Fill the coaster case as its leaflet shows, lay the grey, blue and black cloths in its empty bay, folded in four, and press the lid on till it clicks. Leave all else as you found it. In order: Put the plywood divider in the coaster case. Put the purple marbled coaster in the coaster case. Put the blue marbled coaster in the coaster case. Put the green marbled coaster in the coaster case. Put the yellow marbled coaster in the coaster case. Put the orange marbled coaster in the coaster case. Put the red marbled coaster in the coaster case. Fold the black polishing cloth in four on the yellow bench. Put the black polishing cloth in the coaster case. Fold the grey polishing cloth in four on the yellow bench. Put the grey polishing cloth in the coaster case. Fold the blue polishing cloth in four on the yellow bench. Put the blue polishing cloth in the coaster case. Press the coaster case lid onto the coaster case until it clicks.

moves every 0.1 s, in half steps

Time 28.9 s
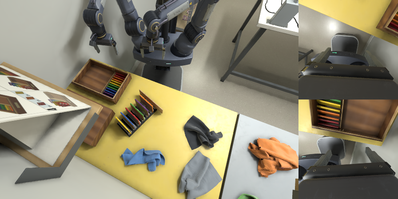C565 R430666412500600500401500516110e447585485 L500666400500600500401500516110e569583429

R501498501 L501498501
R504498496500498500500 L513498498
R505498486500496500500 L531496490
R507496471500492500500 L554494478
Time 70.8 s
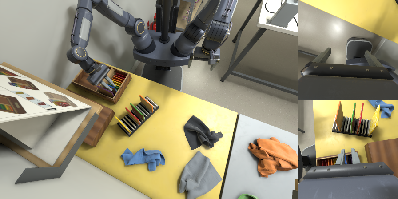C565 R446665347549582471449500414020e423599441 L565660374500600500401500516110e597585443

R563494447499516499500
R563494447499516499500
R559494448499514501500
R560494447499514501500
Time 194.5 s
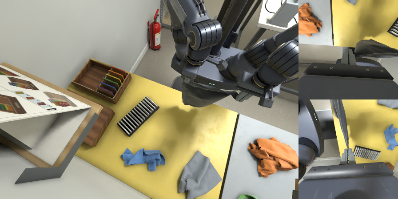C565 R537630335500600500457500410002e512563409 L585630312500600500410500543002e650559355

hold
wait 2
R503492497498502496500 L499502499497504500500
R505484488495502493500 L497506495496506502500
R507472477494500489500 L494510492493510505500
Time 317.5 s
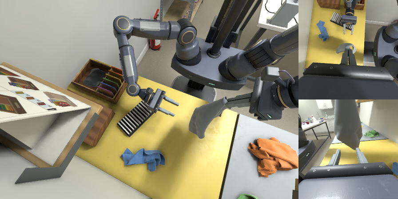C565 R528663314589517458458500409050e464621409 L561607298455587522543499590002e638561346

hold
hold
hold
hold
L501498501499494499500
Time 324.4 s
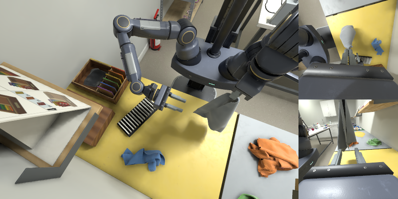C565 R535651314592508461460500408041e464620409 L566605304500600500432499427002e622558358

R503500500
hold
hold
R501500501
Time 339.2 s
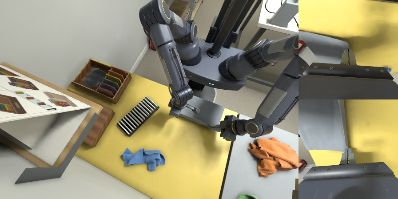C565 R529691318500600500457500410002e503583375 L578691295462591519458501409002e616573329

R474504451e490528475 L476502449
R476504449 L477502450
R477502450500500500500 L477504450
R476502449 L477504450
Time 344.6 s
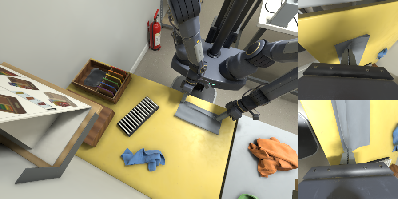C565 R545696340479587455454451426002e527573372 L590696311444581480454450427005e641572326

hold
hold
hold
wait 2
R503488508 L504496504
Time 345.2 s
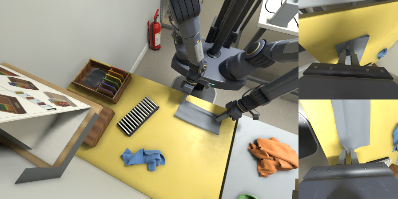C565 R544696340478587455454450426014e527573372 L590696311444581480454450427014e641572326

R507474514499500499506 L512490505
R509462511501506496500 L519482509
R510458504504512493516 L522478509
R511458491506520487500 L520474507501500499500
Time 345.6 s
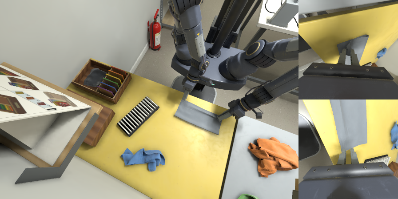C565 R546689341479588457450452428014e527567381 L593693312444581480454450427014e646570330

R512464484506522484525 L517472505504502496503
R510470480506522484500 L513472501505502494500
R506476484506520487500 L511476496504500493500
R506478484505518488533 L508478497504500493500
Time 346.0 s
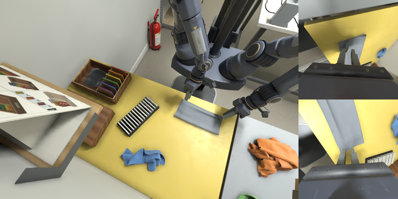C565 R548683338482592464434462435022e525564388 L596688312447583483451454426017e655567338

R507480483505520488500 L507474495504502493500
R509482481506524487513 L508472497505502491500
R509488478506528487500 L510470498506502490500
R507494477506530490504 L510468498506502490503
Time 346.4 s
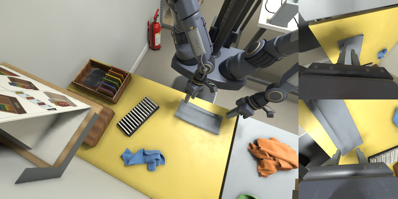C565 R550679333485594471422471445050e523565388 L598682311452587486448459425017e651562346

R510498474505530491500 L514466496506502490500
R510500474505530491504 L514468496506502490505
R510500474505532491500 L517470493505504488500
R508500475505532491503 L518472492502508489500
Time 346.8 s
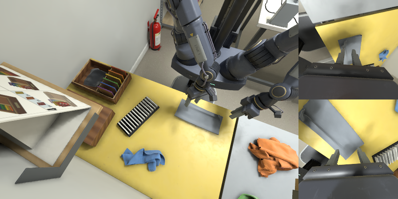C565 R552679328486597478410478463058e524567382 L601676310458591491443467425022e650559354

R510500477505532491500 L519472490499510489500
R511498475505532491504 L521470489499510489500
R510498474505530491500 L521472489499510489500
R510500474505530491503 L521472489501510490504
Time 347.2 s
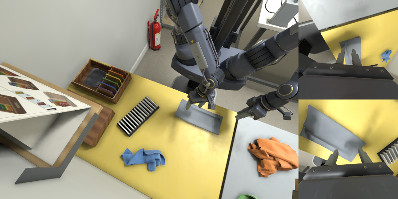C565 R554679323487598484403484482065e525570377 L604671308464593493437471428022e653559358

R508500475504532493500 L519472490499510492500
R510500474504532493504 L521470489498510490505
R511498475505530491500 L519472490499512489500
R510498474505530491503 L518472489501512490507
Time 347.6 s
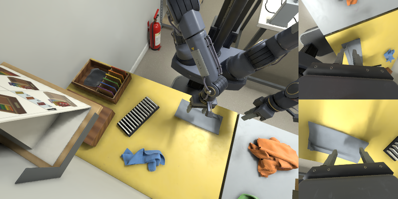C565 R556680317491599491401491506072e526573372 L609664305471596496429476434027e656559361

R510498474504532490500 L518472489501510490500
R510500474505532491504 L521470489498510490500
R510500474505532491500 L521470489498512490500
R510500474505532491500 L521472489501512490500
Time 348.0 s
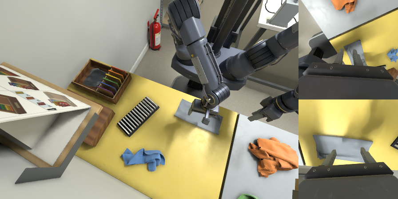C565 R558680311495600496403496525079e527576368 L613659302477597497423480439029e658559362

R509498478504526493500 L515476492501508490500
R506498484502520494500 L512482495501506493503
R505498491501512496500 L507488498500504497500
hold
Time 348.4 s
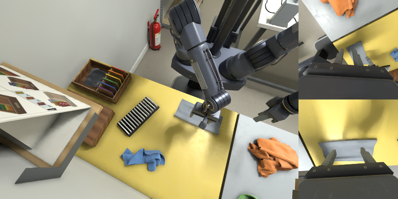C565 R560680307500600500409500542079e528579365 L616655300482598499419485444032e658559362

hold
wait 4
L499498504
hold
hold
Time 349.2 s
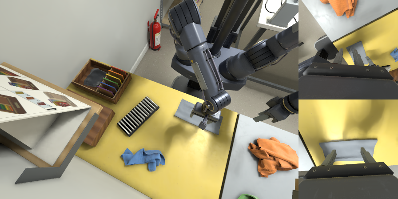C565 R560680307500600500409500542079e528579365 L616655300482598499419485444032e658559362

L499498501
hold
L499498501499500499495
L492506506497502503500
L481516510493506507487
L467530513488510513500
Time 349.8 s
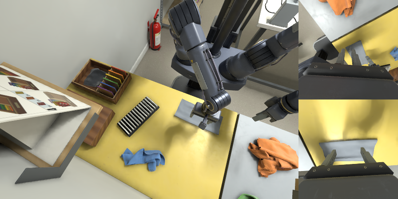C565 R560680307500600500409500542079e528579365 L614656301480598497418482446019e658559362

L450542517484514518491
L443548519483518522500
L442550521482518524490
L445550520480516522500
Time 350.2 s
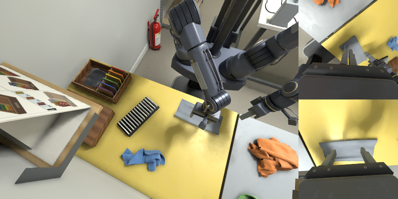C565 R560679307500600500409500542079e528579365 L605665303468594490416466457003e655559360

L445548520481516521500
L449554519485514516500
L457558515491508510500
L464562514
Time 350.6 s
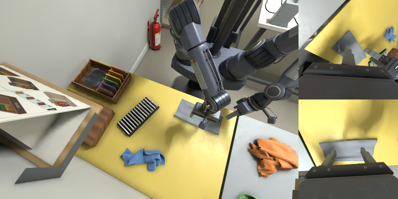C565 R560679307500600499409500542079e528579365 L593678307454587483418451471000e649561349

L468560512
L472554510
L478542510
L485528508e536548441
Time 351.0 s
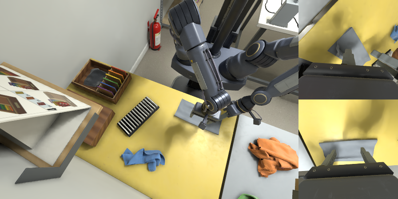C565 R560680307500600499409500542079e528579365 L587689309454587483418451471000e652570332

L490512505
hold
hold
hold
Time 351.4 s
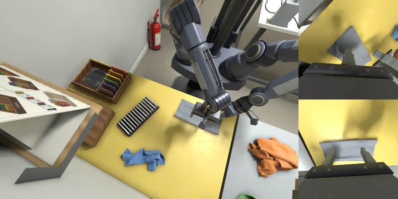C565 R560679307500600500409500542079e528579365 L586691309453587483418450471000e654574328

L503508505
L505518507
L508524509
L506522508
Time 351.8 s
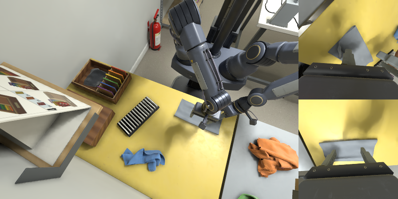C565 R560680307500600500409500542079e528579365 L587694310453587483418450471000e658578324

L510516509500500503500
L516508509
L522504511
L522500511
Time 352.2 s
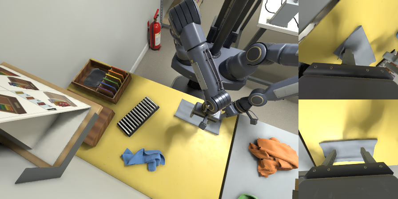C565 R560679307500600500409500542079e528579365 L590697312452586483419449471000e665583322

L523500510
L523500510
L525500511
L525498511
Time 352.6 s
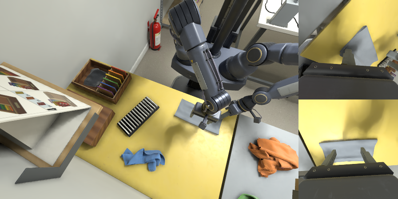C565 R560680307500600500409500542079e528579365 L595697313452586483419449471000e669583324

L525498511
L522500511
L515500508
hold
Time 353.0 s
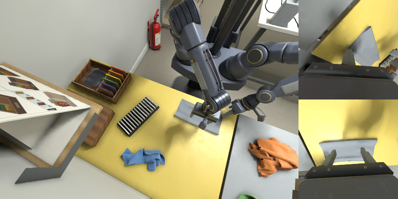C565 R560679307500600500409500542079e528579365 L599697315452586483419449471000e673582327

hold
hold
L506486500
L517472499499498499500
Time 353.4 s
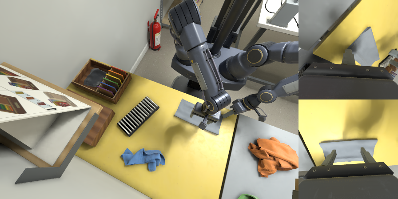C565 R560680307500600500409500542079e528579365 L601695315452586483419449471000e672581329

L527456500500498497500
L533448499
L521458497504502496500
L510474495507502493500
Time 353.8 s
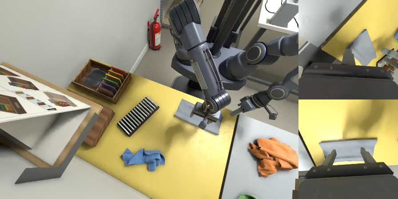C565 R560679307500600500409500542079e528579365 L606687314454587484418451470000e663567344

L504480493507502493500
L505482494507500493500
L508480494508500491500
L509474492512502487500
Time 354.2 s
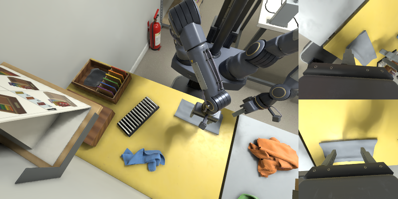C565 R560680307500600500409500542079e528579365 L607683312460591490415459468000e656562349

L511464488517504481500
L513458485520504478500
L516456482521502476500
L516456482521502476500
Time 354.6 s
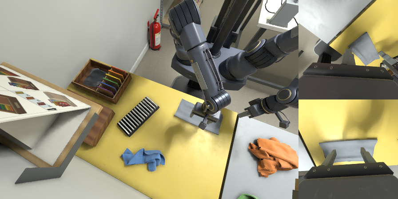C565 R560680307500600500409500542079e528579365 L610674309474597504409477465000e653560353

L513456485521504476500e472498489
L511462488517504481500
L508470491513502485500
L505484497508502491500
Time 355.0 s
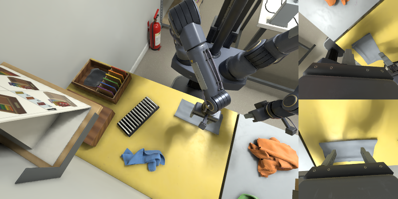C565 R560680307500600500409500542079e528579365 L612667306487598516406493466000e649560351

hold
L500498503
hold
hold
R500510500
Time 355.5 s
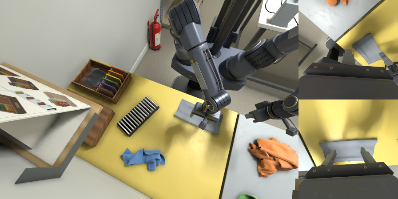C565 R560680307500600499409500542079e528579365 L613667306488598517406494466000e648560350

R501524499
R504542498500502500500
R507552495
R507558495500502500500
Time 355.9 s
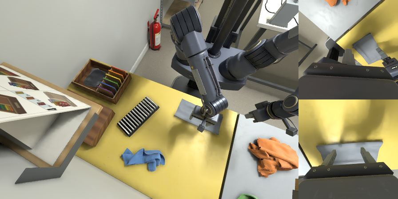C565 R561689306500600500410500543079e529582361 L613667306488598517406494466000e648560350

R505556494500502500500
R505546497
R504532498
R501516501
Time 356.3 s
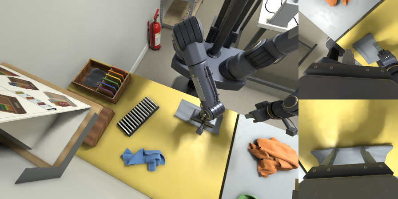C565 R562698305500600500410500544079e531587356 L613667306488598517406494466000e648560350

R500504500
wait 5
R499496501
hold
hold
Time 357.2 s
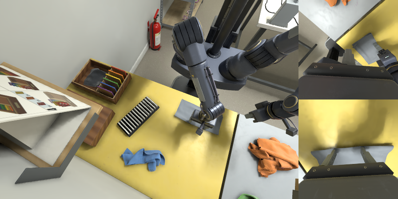C565 R562698304500600500410500544079e531588356 L613667306488598517406494466000e648560350

hold
R499500501
R499502501
R500504503
hold
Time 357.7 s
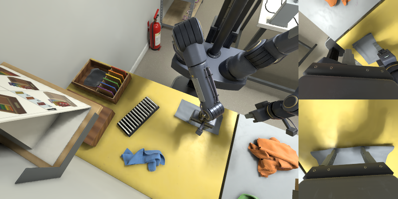C565 R562698304500600500410500544079e531588355 L613667306488598517406494466000e648560350

R500502503
R499502501
R499504501500500500494
R499504501
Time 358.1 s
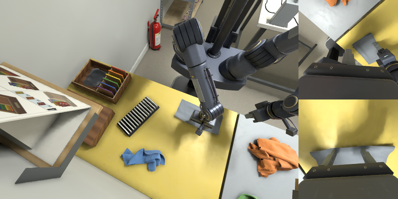C565 R562699304500600500410500544078e531588355 L613667306488598517406494466000e648560350

R500504503
hold
hold
hold
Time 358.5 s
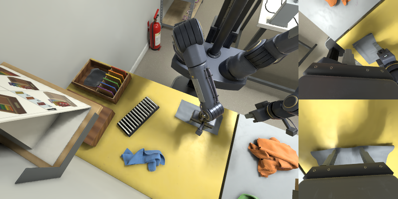C565 R562699304500600500410500544073e532589355 L613667306488598517406494466000e648560350

R500504503500500500494
hold
R499502504
hold
R500502503500500500494
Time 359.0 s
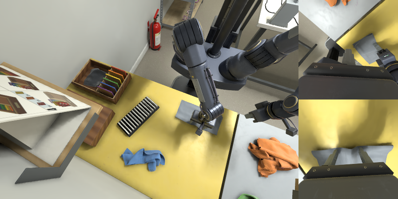C565 R562699304500600500410500544061e532588355 L613667306488598517406494466000e648560350

hold
hold
hold
R500502503500500500494
hold
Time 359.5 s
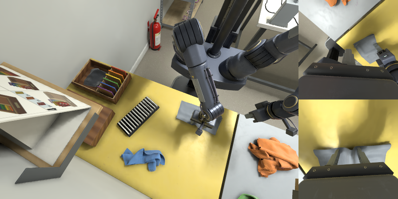C565 R562699304500600500410500544055e532588355 L613667306488598517406494466000e648560350

hold
R499504504
R499502504500500500494
hold
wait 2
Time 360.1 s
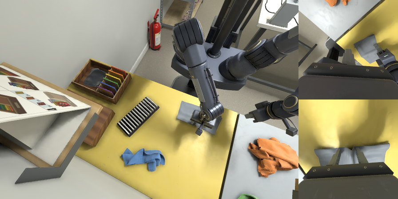C565 R562699304500600500410500544049e532588355 L613667306488598517406494466000e648560350

R500504503500500500494
hold
R500502503
hold
R500502503500500500493
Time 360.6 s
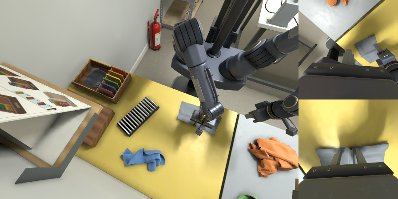C565 R562699304500600500410500544043e532588355 L613667306488598517406494466000e648560350

hold
hold
hold
R497504503500500500495
hold
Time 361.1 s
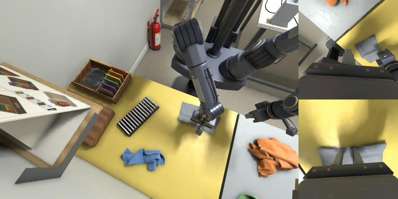C565 R562699304500600500410500544032e532588355 L613667306488598517406494466000e648560350

R499502504
hold
R500502503500500500493
hold
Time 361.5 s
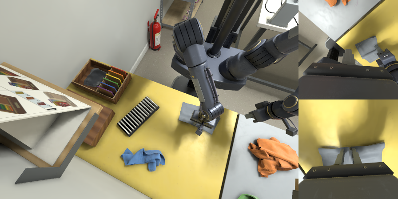C565 R562699304500600500410500544025e532588355 L613667306488598517406494466000e648560350

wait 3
R500504503
hold
hold
R499496504500502500504
R498492509503502500513
R500492518
R503494527
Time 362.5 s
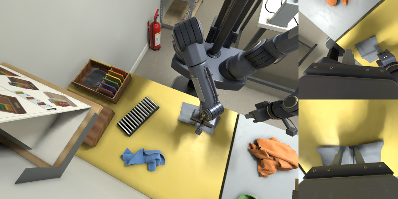C565 R561698305500600501411499545037e531588356 L613667306488598517406494466000e648560350

R506496532
R509498532
R510500531
R509500529
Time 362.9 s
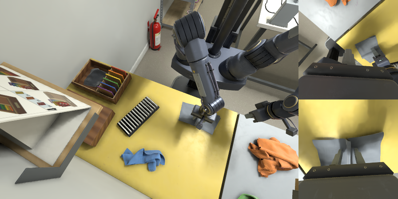C565 R563698311500600501411500545038e532584358 L613667306488598517406494466000e648560350

R509502524
R507504517
hold
hold
